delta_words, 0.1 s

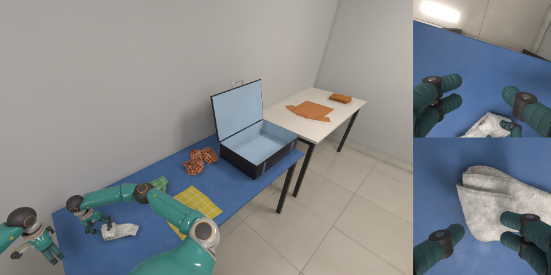R -542 944 573, 16 98 9, 88 -18 43, 36, tips 0 -27 145, 12 26 146, -12 26 146. L -611 808 390, 0 100 1, -81 0 58, 40, tips 0 29 146, 12 -28 146, -12 -28 146. Base. Camera 1011, -1 56 83, 100 1 0

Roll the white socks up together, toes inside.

R down 21 tipright 1 open 3t500498500i500501500m500501500 L right 0 tipaway 0 open 1t500500500i500500500m500500500 B500500500
